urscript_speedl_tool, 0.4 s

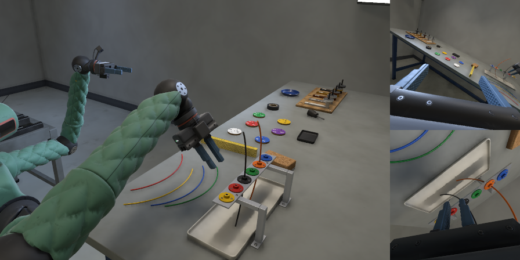R 64 413 725, 58 79 -20, 70 -35 63, 20. L -314 342 1408, 98 7 -18, -16 -15 -97, 110. Camera 1408, 1 41 91, 100 -2 0

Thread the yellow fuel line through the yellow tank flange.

speedl(in_tool([0.058, -0.034, -0.022, 0.08, 0.33, 0.65]), a=5) # right
rq_move(208) # right
speedl(in_tool([0.000, 0.000, 0.000, 0.00, 0.00, 0.00]), a=5) # left
rq_move(0) # left
